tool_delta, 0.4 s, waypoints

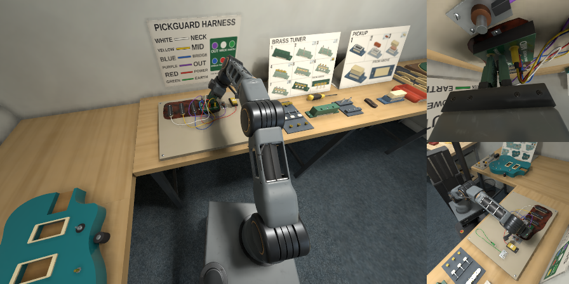R -12 452 628, -49 87 1, -2 0 -100, 8. Base. Camera 492, 0 79 61, 100 0 0

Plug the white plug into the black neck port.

R500500500499501500511 B500500500
